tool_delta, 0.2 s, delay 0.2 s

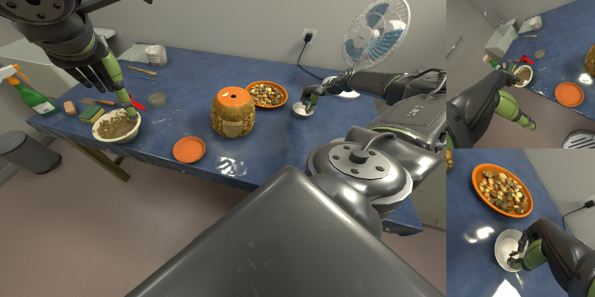R 404 516 613, 1 100 1, -37 0 93, 12, tips 21 10 124, 20 32 98, 5 41 64, -10 37 59, -22 38 54. L -211 206 271, 0 100 0, 60 0 -80, 96, tips 15 12 123, 21 -106 124, 4 -106 125, -13 -107 122, -28 -104 102. Camera 1354, 0 82 57, 100 0 0

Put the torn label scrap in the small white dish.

R500503508500500500501t500500500i500500500m500500500r500500501l500500500 L500500500
